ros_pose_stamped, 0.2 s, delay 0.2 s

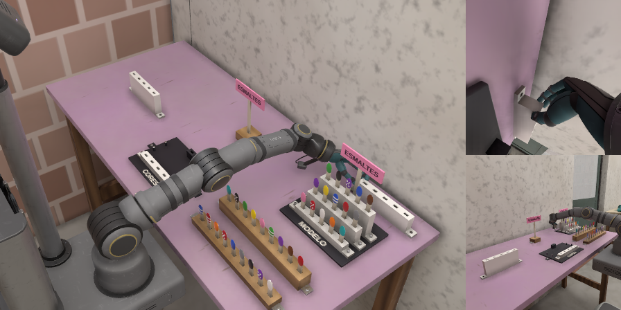R 729 -147 48, 0 -86 -50, 100 1 0, 19, tips 12 23 105, 17 55 106, 3 55 105. Base. Camera -174 -776 1046, 44 61 -66, 81 -59 0
pose: {position: {x: 0.7287, y: -0.1468, z: 0.0480}, orientation: {x: 0.611, y: 0.614, z: -0.352, w: 0.354}}
gripper: {position: 0.0193}
thumb: {thumb_x: 0.0123, thumb_y: 0.0232, thumb_z: 0.1046}
index: {index_x: 0.0174, index_y: 0.0547, index_z: 0.1060}
middle: {middle_x: 0.0030, middle_y: 0.0554, middle_z: 0.1054}
base: {forward: 0.0000, left: 0.0000, turn_left: 0.000}

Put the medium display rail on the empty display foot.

pose: {position: {x: 0.7239, y: -0.0798, z: 0.0479}, orientation: {x: 0.611, y: 0.615, z: -0.352, w: 0.353}}
gripper: {position: 0.0043}
thumb: {thumb_x: 0.0136, thumb_y: 0.0360, thumb_z: 0.1015}
index: {index_x: 0.0170, index_y: 0.0452, index_z: 0.1033}
middle: {middle_x: 0.0033, middle_y: 0.0530, middle_z: 0.1046}
base: {forward: 0.0001, left: 0.0001, turn_left: 0.000}
